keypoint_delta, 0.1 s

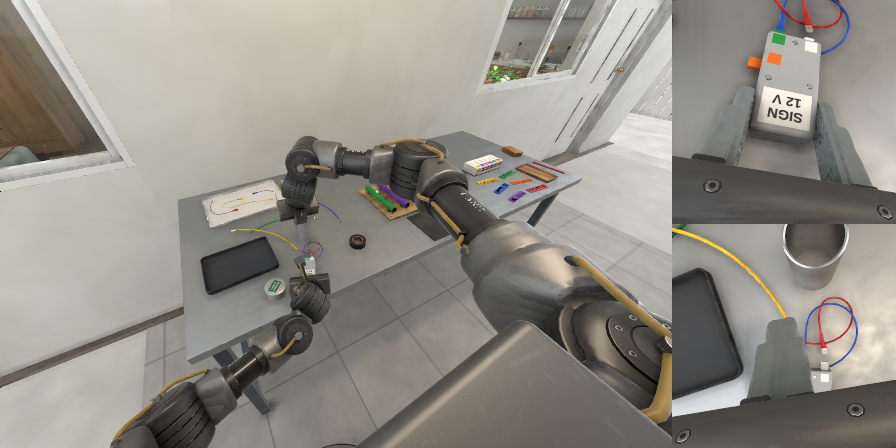R -126 494 588, -19 87 45, 93 2 37, 0. L -85 627 477, -12 56 82, 99 0 15, 43. Camera 645, 0 65 76, 100 0 0

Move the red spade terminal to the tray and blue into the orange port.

R505515502488503490516503501 L500501501490500498509500501
